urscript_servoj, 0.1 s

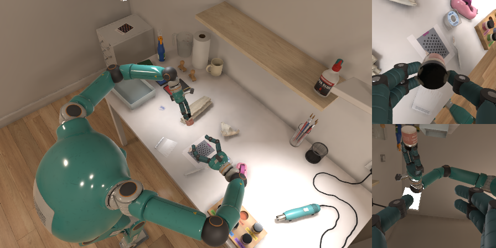R joints 109 93 -108 102 24 66 -43, 469 -191 263, 0 100 0, -98 0 -18, 59, tips 0 -39 145, 12 38 146, -12 38 147. L joints 97 51 -53 90 -78 73 -68, 553 8 192, 1 -58 -82, -59 -66 46, 32, tips 0 25 144, 12 -25 146, -12 -25 146. Torso joints 401. Base. Camera 7 -601 1305, 38 42 -82, 77 -64 3
servoj([1.9032, 1.6233, -1.8878, 1.7717, 0.4146, 1.1558, -0.7554]) # right
rq_move(135) # right
set_thumb([0.000, -0.039, 0.145]) # right
set_index([0.012, 0.038, 0.146]) # right
set_middle([-0.012, 0.038, 0.147]) # right
servoj([1.6972, 0.8928, -0.9251, 1.5677, -1.3575, 1.2823, -1.1941]) # left
rq_move(189) # left
set_thumb([0.000, 0.025, 0.144]) # left
set_index([0.012, -0.025, 0.146]) # left
set_middle([-0.012, -0.025, 0.146]) # left
set_torso([0.401])
set_base([0.000, 0.000, 0.0000])

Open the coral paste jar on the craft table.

servoj([1.9000, 1.5960, -1.8727, 1.8020, 0.4295, 1.0989, -0.7937]) # right
rq_move(134) # right
servoj([1.4018, 1.0338, -0.7183, 1.7763, -1.1408, 1.0024, -1.4079]) # left
rq_move(219) # left
set_thumb([0.000, -0.006, 0.130]) # left
set_index([0.012, 0.000, 0.137]) # left
set_middle([-0.012, -0.001, 0.137]) # left
set_torso([0.402])
